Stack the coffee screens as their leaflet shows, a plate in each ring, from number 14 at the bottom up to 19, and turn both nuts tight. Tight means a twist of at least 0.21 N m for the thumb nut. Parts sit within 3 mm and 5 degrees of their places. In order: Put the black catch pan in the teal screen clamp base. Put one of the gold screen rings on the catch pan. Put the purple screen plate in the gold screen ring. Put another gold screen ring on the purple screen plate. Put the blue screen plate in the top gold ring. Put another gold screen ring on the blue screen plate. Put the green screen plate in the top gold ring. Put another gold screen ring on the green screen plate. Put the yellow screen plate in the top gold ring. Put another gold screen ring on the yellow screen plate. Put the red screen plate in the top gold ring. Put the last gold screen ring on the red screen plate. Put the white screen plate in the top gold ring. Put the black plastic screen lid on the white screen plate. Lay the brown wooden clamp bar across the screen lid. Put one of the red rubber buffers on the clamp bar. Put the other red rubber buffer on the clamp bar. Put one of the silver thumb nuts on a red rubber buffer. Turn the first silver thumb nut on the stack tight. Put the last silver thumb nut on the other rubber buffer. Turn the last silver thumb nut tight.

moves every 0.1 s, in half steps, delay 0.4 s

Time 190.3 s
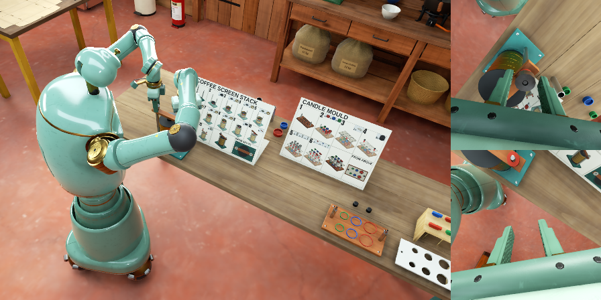C547 R479750516500600500596500527040e481698444 L441769559500600500487500599041e416717627

L498498499500382500500
L500498500500382500500
L500498500498382499500
L499498502498382499500
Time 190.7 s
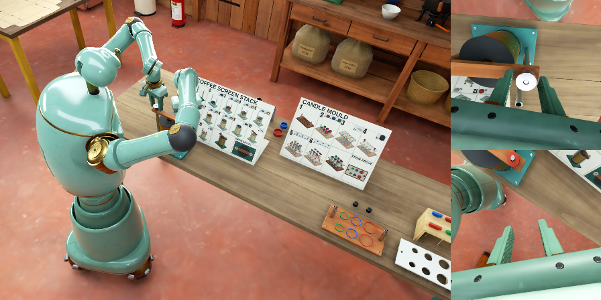C547 R479750516500600500596500527040e481698444 L442769559500600500421500562041e413707625

L497498500498382499500
L497498500499380502500
L498498499497382500500
L500498500498382499500e488474483
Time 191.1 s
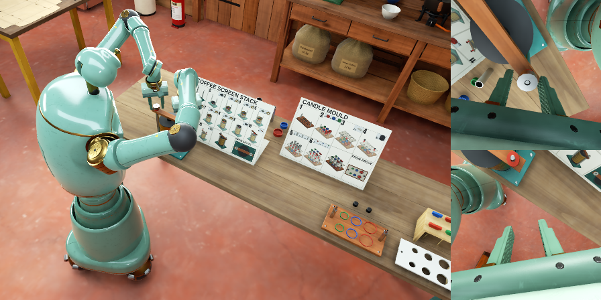C547 R479750516500600500596500527040e481698444 L442769559500600500405500468041e409696621

L500498500498382499500e497496498
L500498500500380500500e502502501
L500498500500388500460e500498500
L498498499500430500500
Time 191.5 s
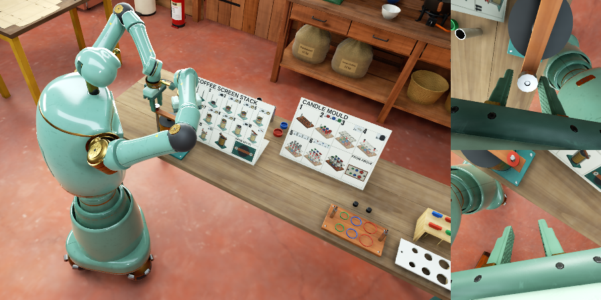C547 R479750516500600500596500527040e481698444 L442768559500600500465500406041e405686615

Le500502503
hold
L498498503500508500500
L498498503500548500500
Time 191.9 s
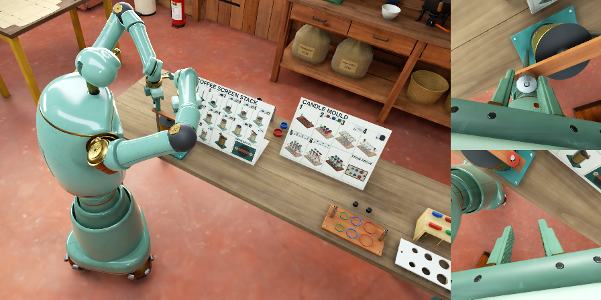C547 R479750516500600500596500527040e481698444 L442768559500600500545500411029e405686615

L499498502500590500500
L498498503500612500500
L498498503500616500500
L498498503501614498500
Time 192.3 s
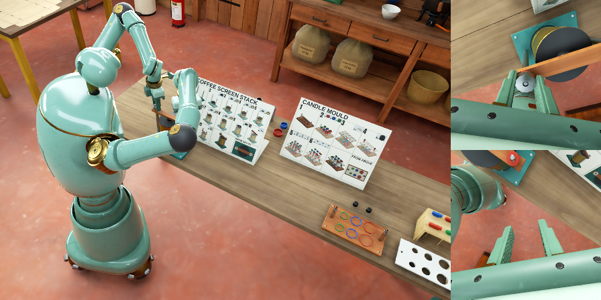C547 R479750516500600500596500527040e481698444 L442768559500600500544500410029e405686615

L498498503503616500500
L498498503503616500500
L499498504503614500500
L499498504503614500500
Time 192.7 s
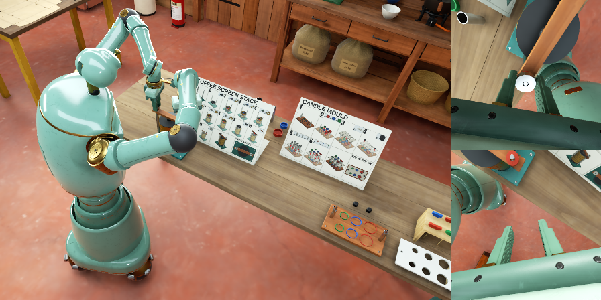C547 R479750516500600500596500527040e481698444 L442768559500600500467499405029e409695620

L499498504503614500500
L499498504503616500500
L502498504501616498500
L502498504501616498500
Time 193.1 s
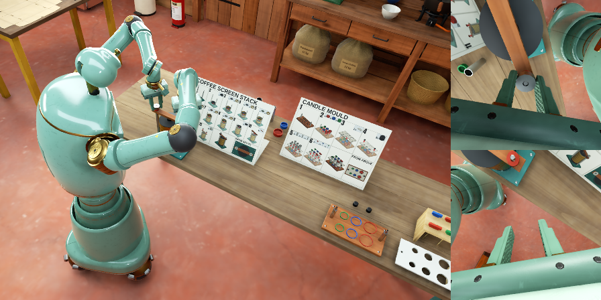C547 R479750516500600500596500527040e481698444 L441768559500600500408500461029e412705624

L502498504501616498500
L502498504501614498500e514550501
L503498502501616498500
L503498502502614497500
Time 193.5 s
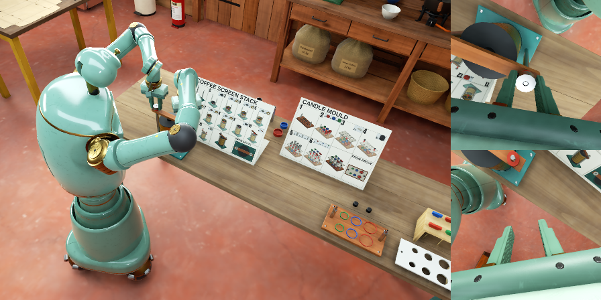C547 R479750516500600500596500527040e481698444 L441768559500600499409500542029e415714626

L503498502502616497500
L503498502501616498500e515548491
L504498501501616498500e512534491
L503498500501614498500e505514497
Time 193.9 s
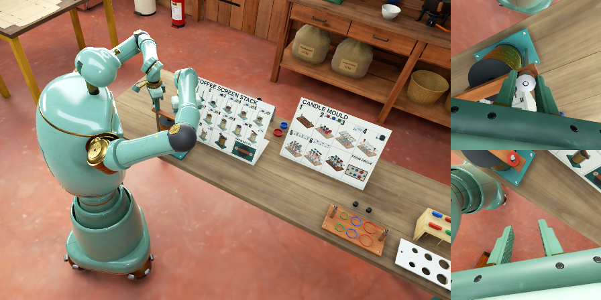C547 R479750516500600500596500527040e481698444 L441769559499600499460500592029e418724627

L503498500500616497500e501504498
L503498500500614497500e500502500
L503498500501614498500e501500498
L501498498501616498500
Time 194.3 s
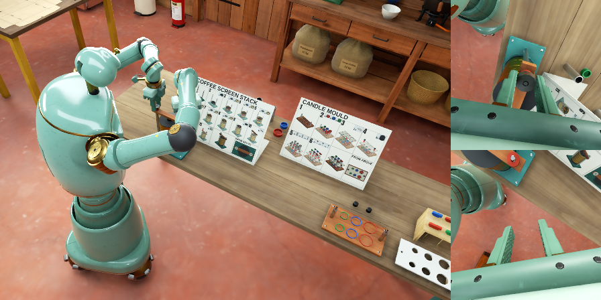C547 R479750516500600500596500527040e481698444 L441769559499600500551501586029e421733625

L501498498500616497500
L501498498500616497500
L501498498500606497500
L500498497500568497500
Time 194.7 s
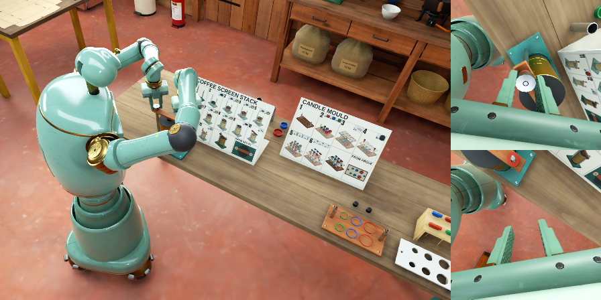C547 R479750517500600500596500527040e481698444 L441769559499600500598501521029e421733625

L500498497500528497500
hold
hold
L498502499
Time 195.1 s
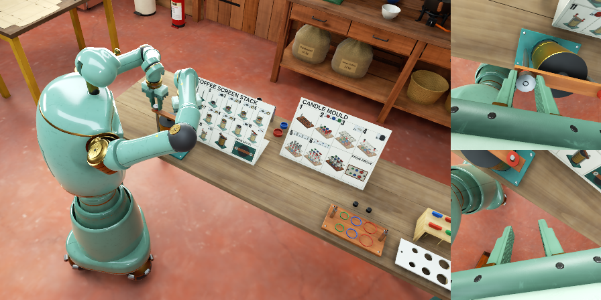C547 R479750516500600500596500527040e481698444 L442769559499600500584501446029e423740623

L498504499498502499515
L498506499498502499512
hold
hold
L500498500500492500500
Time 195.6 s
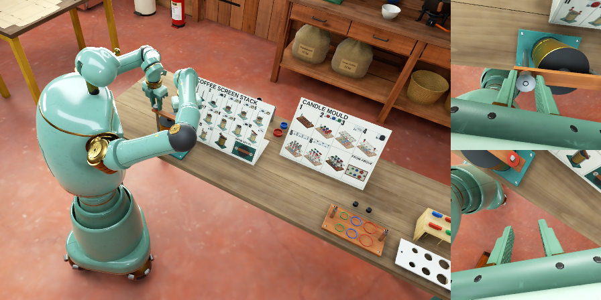C547 R479750516500600500596500527040e481698444 L442769559500600501581501442029e424741623

L500498500500454500500
L500498500500414500500
L498498499498396499500e491464511
L498498499498392499500
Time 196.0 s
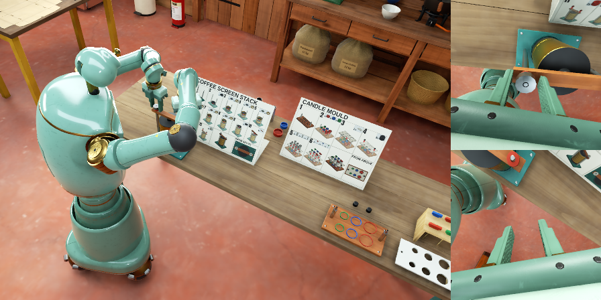C547 R479750516500600500596500527040e481698444 L442770559500600500581500441041e423743623

L500498500497392500500
L500496500497392500500
L497496500498390499500
L497498500500392500500
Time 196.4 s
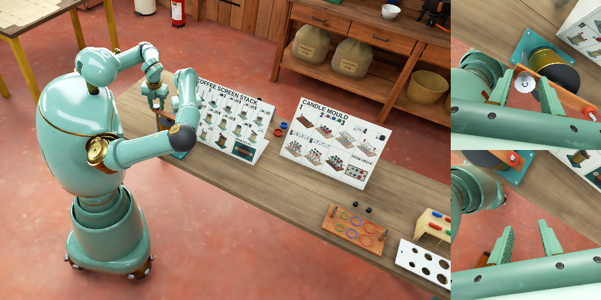C547 R479750516500600500596500527040e481698444 L442770559500600500600500490041e422737625

L498498499499394502500
L500496500498392499500
L500496500498392499500
L498498499498392499500
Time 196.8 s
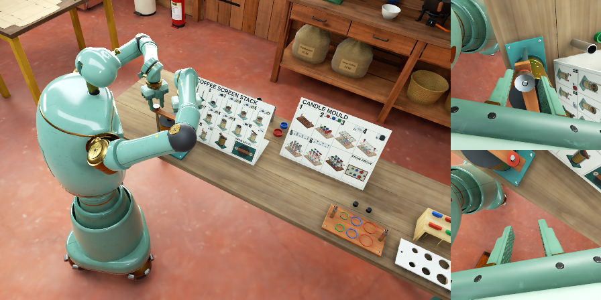C547 R479750516500600500596500527040e481698444 L442769559500600500575500566041e419727626

L500498500500392500500
L499498502499390502500
L499498502498390499500
L498498499498390499500
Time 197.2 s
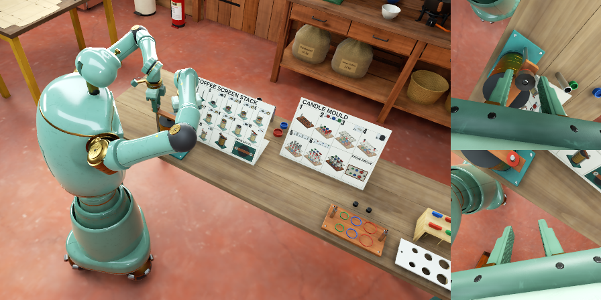C547 R479750516500600500596500527040e481698444 L442769559500600500504500600041e416717626

L498496499500392500500
L500496500500398500460
L500498500500436500500
L500498500498476499500
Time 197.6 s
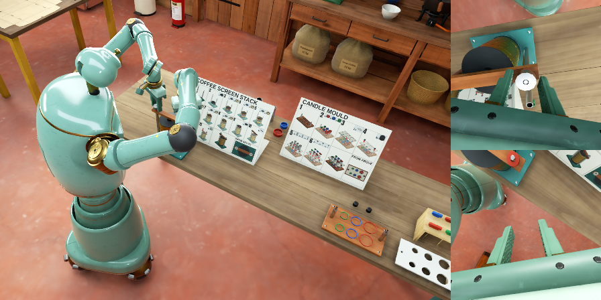C547 R479750516500600500596500527040e481698444 L442769559500600500437500578041e413707625

hold
L500498500500508500500
L500498500500542500500
L500498500500576500500
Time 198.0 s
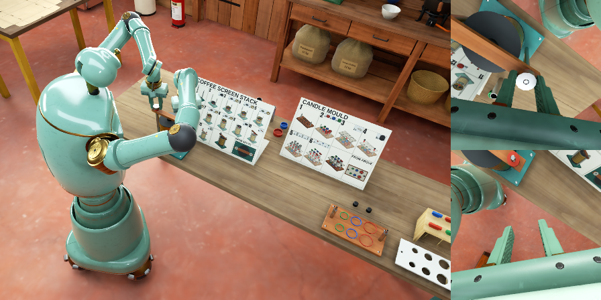C547 R479750516500600500596500527040e481698444 L441769559500600500401500514029e410699622

L500498500500592500500
L500498500501598498500
L500498500501596498500
L498498499501596498500
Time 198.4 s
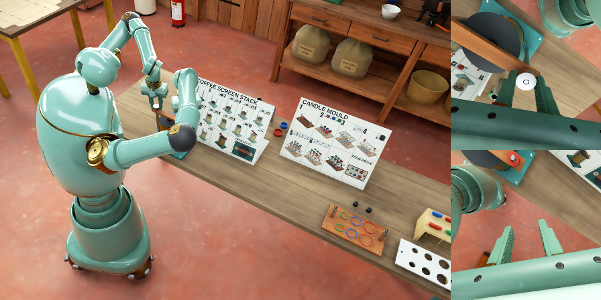C547 R479750516500600500596500527040e481698444 L441769559500600500403500523029e411701623

L498498499501596498500
L497498500502596501500
L497498500502596501500
L497500500500592500500
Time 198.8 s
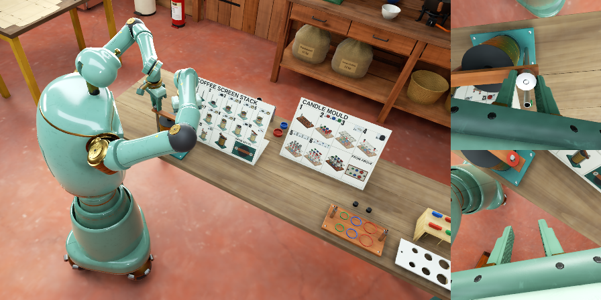C547 R479750516500600500596500527040e481698444 L442769559500600500440500580029e414709625

L499500502500558500500
L499500502500524500500
hold
hold
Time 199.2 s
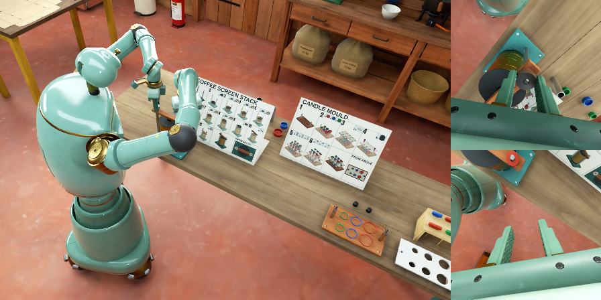C547 R479750516500600500596500527040e481698444 L442768559500600500507500600030e416717626

L499500502503544500500
L499500502503588500500
L499500502503606500500
L499500502502600501500
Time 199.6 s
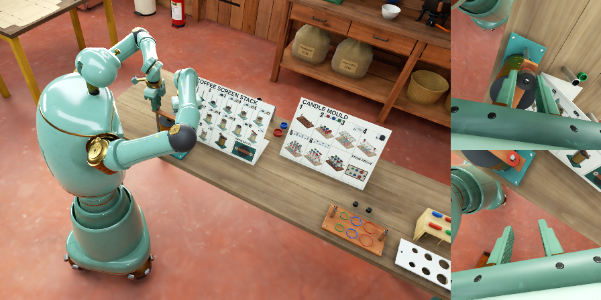C547 R479750516500600500596500527040e481698444 L442768559500600499532501595029e417721627

L500500503503564500500
hold
L502502501501506498500
hold
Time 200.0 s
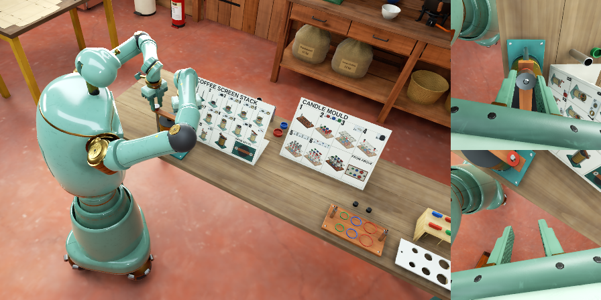C547 R479750516500600500596500527040e481698444 L441768559500600500574500567029e419726626

hold
L502502501500500500514
L502502501500500500511
L500500500
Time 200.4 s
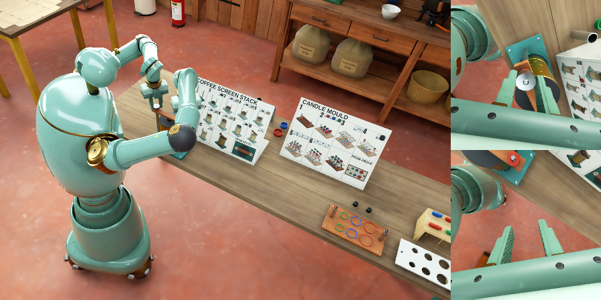C547 R479750516500600500596500527040e481698444 L441768559500600500590500544029e420729626

hold
R499498494 L498494499
R506500477 L499470502501498498500
R512500453 L501442508501496498512
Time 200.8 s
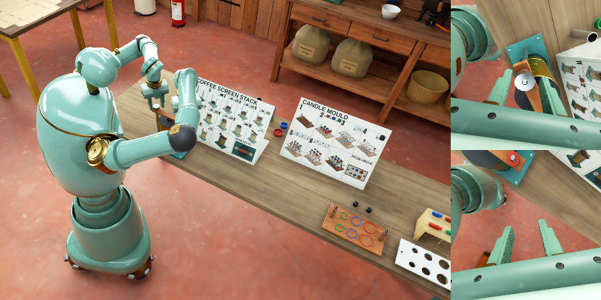C547 R479750516500600500596500527040e481698444 L442769559500600500590500543043e420730626

R513498442 L506428531500486500500
R512498446 L513434554500478500500
R507498472 L518466578500470500500
R502498491 L518500590502464501500
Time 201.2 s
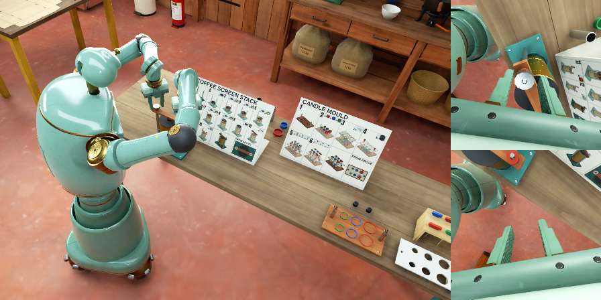C547 R480750516500600500596500527040e481698442 L442768560500600500590500544040e420727626

R500500500 L517526598502460501500
L516538599500460500500
L512542598500462500500
L509544599501460498500
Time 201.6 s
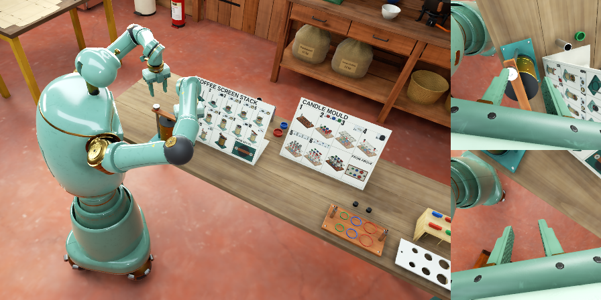C547 R482750505500600501596500527040e480700432 L444754568501600500584500554052e411719631

L506544599503460500500
L503544599503460500500
L500544600501462498500
L497544597501462498500
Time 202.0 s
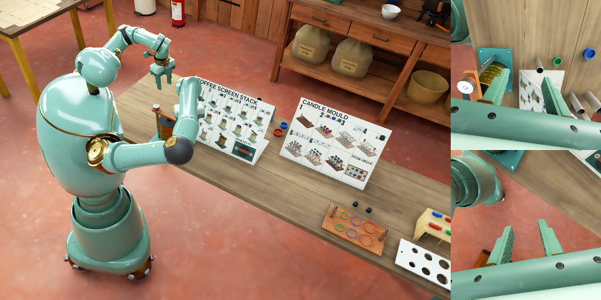C547 R483750504500600500596500527040e480700432 L447761591500600499563501578052e397726639

L493544599500460500500
L490544599502460501500
L486546598503460500500
L483544596501462498500
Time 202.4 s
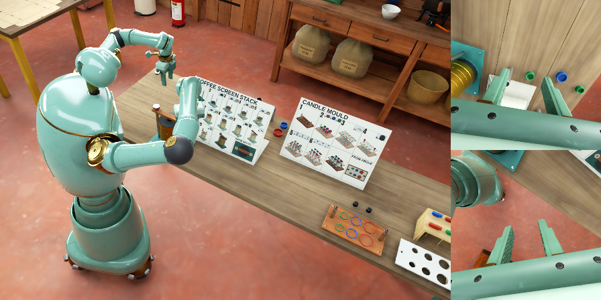C547 R483750504500600500596500527040e480700432 L448770612500600499537501593052e385733643

L480544596501462498500
L476546598503462500500
L473544596503462500500
L471544595501460498500
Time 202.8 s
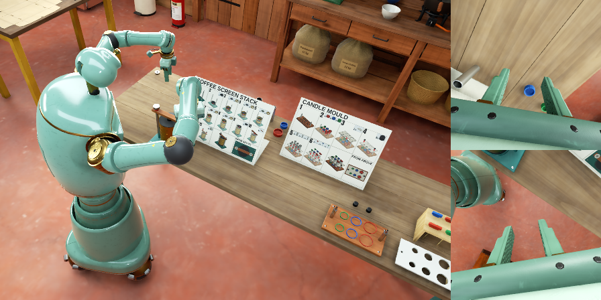C547 R483750504500600500596500527040e480700432 L446780634500600499508501600052e376738644

L468544592501460498500
L465544592501460498500
L462544590503462500500
L459546590502462501500
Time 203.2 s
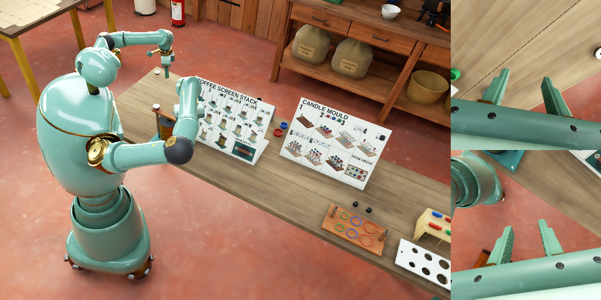C547 R483750504500600500596500527040e480700432 L440790655500600500480500598052e369740645

L456546591500462500500
L456544585501462498500
L461536571503468500500
L468528554503474500500
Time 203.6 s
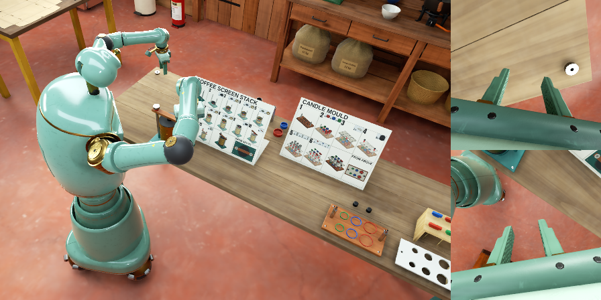C547 R483750505500600500596500527040e480700432 L434798672500600499455501590052e367742644

L482516529503486500500
L495506509
hold
hold
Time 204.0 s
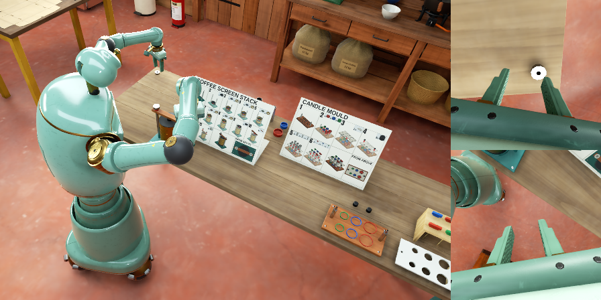C547 R483750505500600500596500527040e480700432 L423808692500600499431501572052e370745644

L497520498
L495540496
L497544498
L498534499
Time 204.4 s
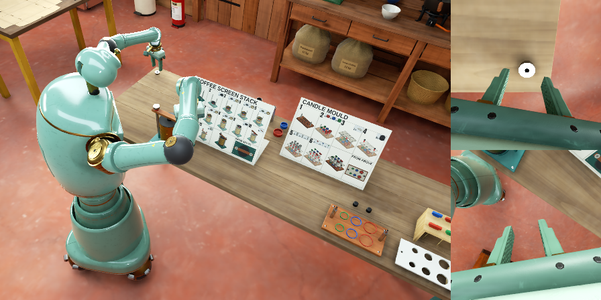C547 R483750504500600500596500527040e480699432 L421810695500600500426500568052e371746644

L498522499
L498510499
L500502500
hold
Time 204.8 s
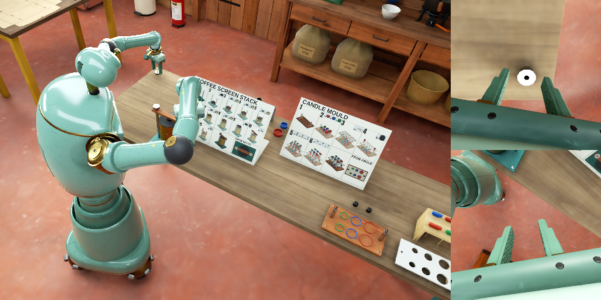C547 R483750505500600500596500527040e480700432 L420816695500600500426500568052e372749644

hold
L500502500500500500460
L500502500500498500460
L498502499500498500468
hold
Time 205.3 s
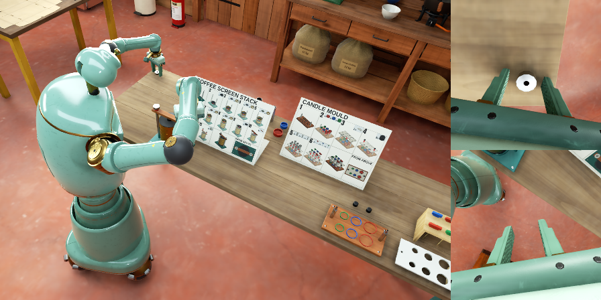C547 R483750504500600500596500527040e480699432 L420819695500600500426500568052e372750643

hold
hold
R507498472 L498474493502504501500
R515498443 L498444483502510501500
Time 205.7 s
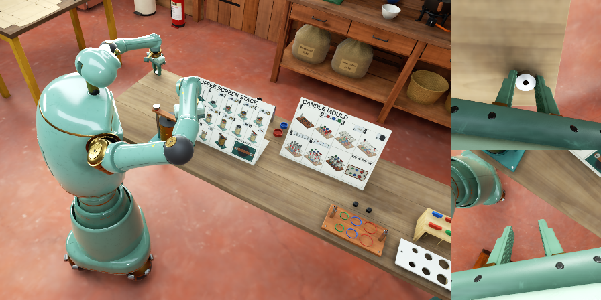C547 R483750504500600500596500527040e480700432 L421819695501600500426501567029e372750643

R520498416 L497420459500520500500
R523498406 L497416436497530500500
R521500415 L496424421497538500500
R514500437 L497438411497544500500
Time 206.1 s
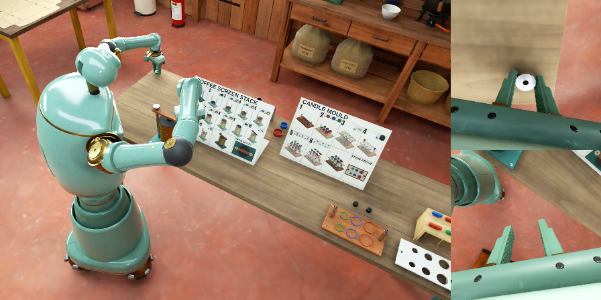C547 R484750501500600500596500527040e479700430 L420816694500600501427500569029e371749644

R507500465 L500448400499548502500
R503498487 L502454397497550500500
L506460395497552500500
L509464395497552500500
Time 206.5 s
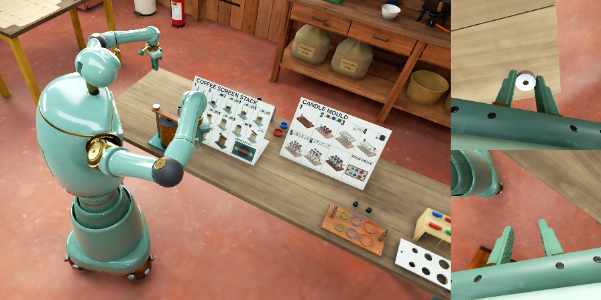C547 R488750485500600501596499527040e473704414 L420802683500600501442499581029e360742644

L513468393499554502500
L516472390499554502500
L519474392497554500500
L522474392497556500500e532504508
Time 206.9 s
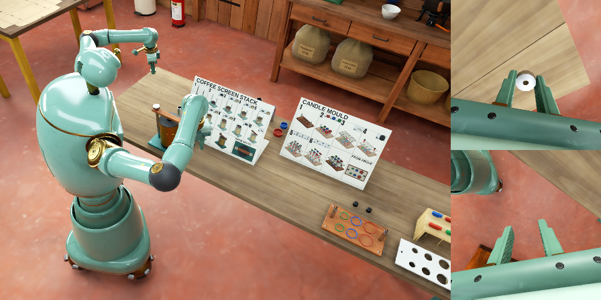C547 R489750480500600500596500527040e471705411 L421791659500600501480499598029e351737642

L524474392499554502500e552502508
L529472393499554502500
L532474395498554499500
L535474395498554499500
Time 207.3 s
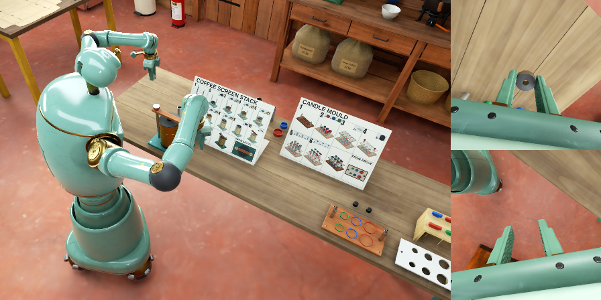C547 R489750480500600500596500527040e472705411 L425785636500600501519499598029e353737643

L538474397499554502500
L541474397500554500500
L543474401500552500500
L547474402500554500500
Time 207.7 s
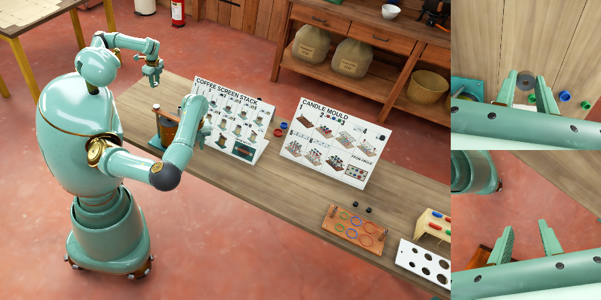C547 R490750480500600500596500527040e471705411 L431780614500600501556499583029e366739644

L550474404500554500500
L552474406498552499500
L556474407498552499500
L558474411498554499500
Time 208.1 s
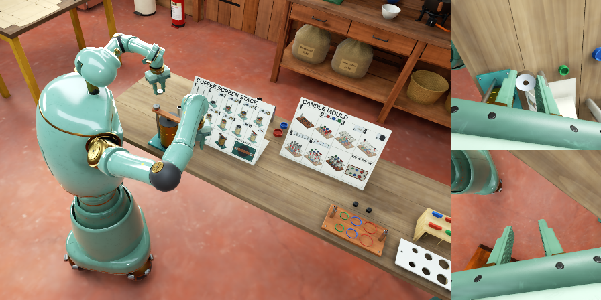C547 R489750480500600500596500527040e471705411 L441775593500600501584500554029e389739642

L559474412498554499500
L561474413498552499500
L565474414500554500500
L566476420501552498500
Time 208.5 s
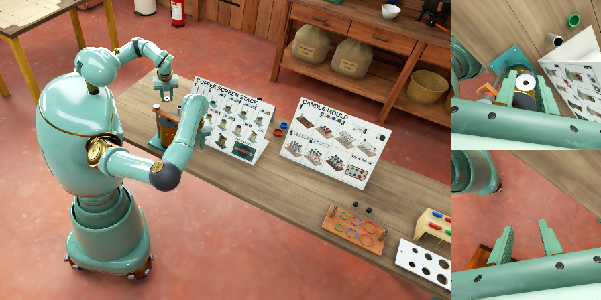C547 R489750480500600500596500527040e471705411 L453769573500600500598500517029e413736632

L558480433500542497500
L544484451500532497500
L523490475498518499500
L509496492
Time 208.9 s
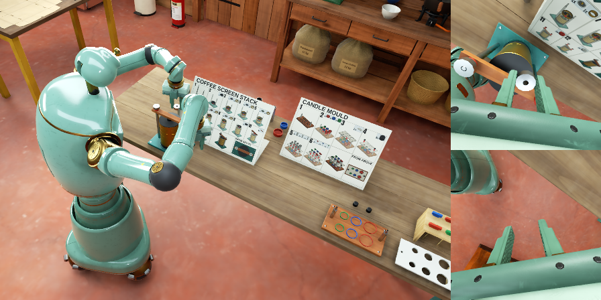C547 R490750480500600500596500527040e471705411 L467764555499600501597501477029e431734615

hold
hold
L499498502
hold
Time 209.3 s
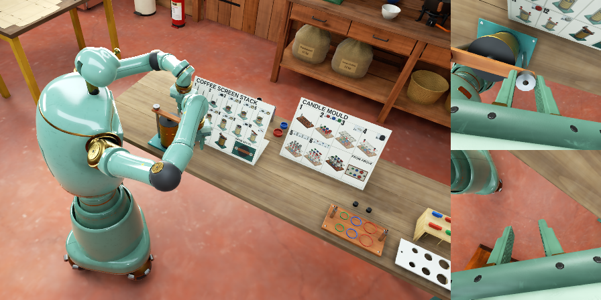C547 R490750480500600500596500527040e471705411 L475761546499600500591501458029e439733602

hold
L499498502
hold
L497498500
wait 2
L497478500500496500500
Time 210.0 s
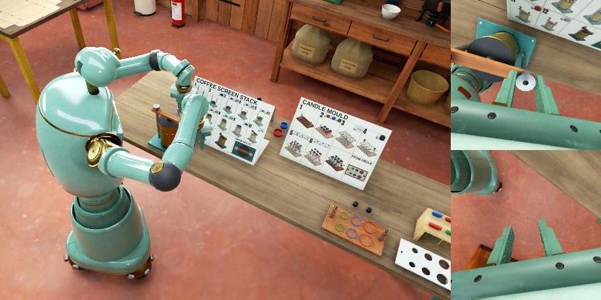C547 R490750480500600500596500527040e471705411 L475761546500600500591500459029e439734602

L497462500500490500500
L494468501500480500500
L494484501500470500500
L494500501500466500500
L492510501498464499500
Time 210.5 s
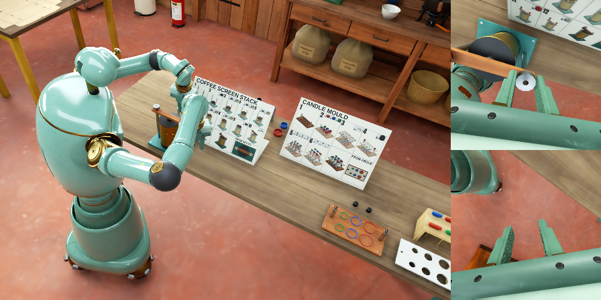C547 R490750480500600500596500527040e471705411 L475760546500600500592500460029e439732602

L492518501498464499500
L492520501500466500500
L494520501500472500500
L494516501500478500500
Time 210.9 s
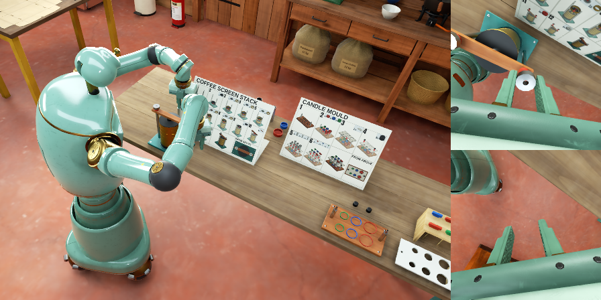C547 R490750480500600500596500527040e471705411 L474756546500600500598500478029e438726603

L497508500500488500500
L497500500500496500500
hold
L500498500
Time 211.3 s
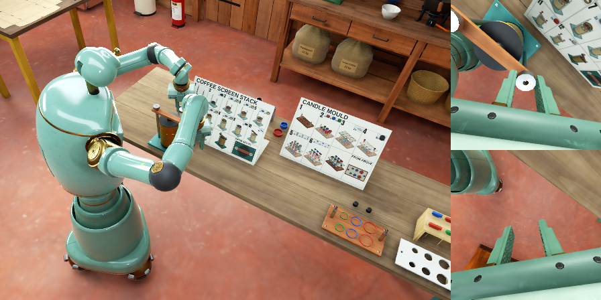C547 R490750480500600500596500527040e471705411 L472760546500600500600500503029e437727605

L500500497
L501504483
L502508468
L501510473
